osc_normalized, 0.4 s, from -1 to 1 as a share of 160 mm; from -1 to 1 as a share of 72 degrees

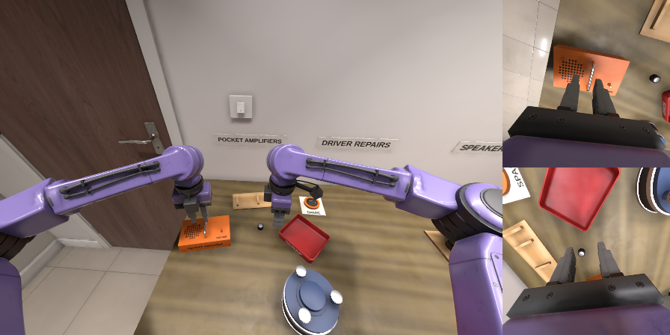R 461 -76 909, 0 0 -100, -99 11 0, 40. L 457 165 907, 1 0 -100, 16 -99 0, 26. Base. Camera 137 1 1346, 79 1 -61, 2 -100 0

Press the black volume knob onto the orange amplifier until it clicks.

[0.128, 0.208, -0.239, 0.000, 0.000, 0.000, 0.14, 0.218, 0.564, 0.085, 0.000, 0.000, 0.000, 0.44, 0.000, 0.000, 0.000]
